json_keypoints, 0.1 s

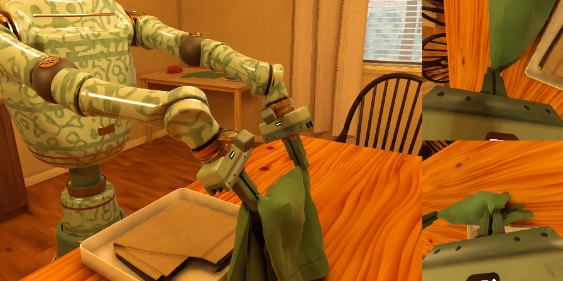R 720 -112 1005, 44 36 -82, 17 -93 -32, 5. L 716 101 1004, 46 -1 -89, -89 1 -46, 3. Base. Camera 1025 -637 1332, -58 75 -32, 80 60 -3
{"right": {"points": [667.4, -155.1, 1104.0, 717.5, -100.1, 1009.0, 721.7, -123.6, 1001.0]}, "left": {"points": [661.2, 101.7, 1111.1, 705.5, 101.1, 998.9, 726.3, 100.9, 1009.6]}, "base": [0.0, 0.0, 0.000]}

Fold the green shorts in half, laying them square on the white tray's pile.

{"right": {"points": [666.1, -155.7, 1085.9, 718.5, -101.2, 992.0, 722.8, -124.1, 984.3]}, "left": {"points": [659.0, 101.9, 1092.9, 705.5, 101.1, 981.6, 727.1, 100.8, 993.3]}}
